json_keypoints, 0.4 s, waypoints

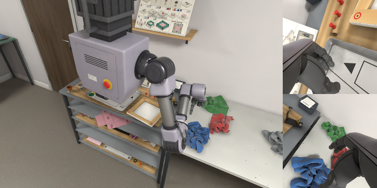R 380 -329 253, -8 0 -100, 100 0 -8, 96, tips 15 -12 123, 26 106 124, 5 106 125, -11 40 66, -27 38 59. L 506 263 51, -4 35 -94, -90 40 18, 37, tips 15 -16 124, 22 -67 125, 5 -68 125, -11 -40 66, -27 -38 59. Base. Camera -526 -490 1019, 67 42 -61, 54 -84 2
{"right": {"points": [390.1, -329.4, 372.4, 322.4, -329.2, 257.5, 438.0, -329.0, 248.0], "thumb": [14.8, -12.1, 123.0], "index": [26.0, 105.8, 124.0], "middle": [5.0, 106.1, 125.2], "ring": [-11.3, 40.1, 66.1], "little": [-27.1, 37.8, 59.3]}, "left": {"points": [510.9, 222.0, 163.7, 480.8, 274.6, 56.4, 531.7, 252.2, 46.0], "thumb": [14.7, -15.9, 124.1], "index": [22.3, -67.1, 125.2], "middle": [5.0, -67.9, 125.3], "ring": [-11.3, -40.0, 65.9], "little": [-27.1, -37.7, 59.3]}, "base": [0.0, 0.0, 0.000]}

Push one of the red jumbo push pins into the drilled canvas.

{"right": {"thumb": [14.9, -12.3, 123.1], "index": [26.2, 105.9, 124.0], "middle": [5.0, 106.3, 125.2], "ring": [-11.5, 39.6, 65.4], "little": [-27.2, 37.6, 59.0]}, "left": {"points": [531.6, 192.7, 181.9, 518.0, 227.2, 65.6, 552.4, 198.7, 61.8], "thumb": [14.8, -25.5, 124.2], "index": [22.2, -62.6, 124.7], "middle": [5.0, -63.0, 124.8], "ring": [-11.3, -40.0, 64.9], "little": [-27.1, -37.7, 58.4]}, "base": [0.1, -0.1, 0.000]}
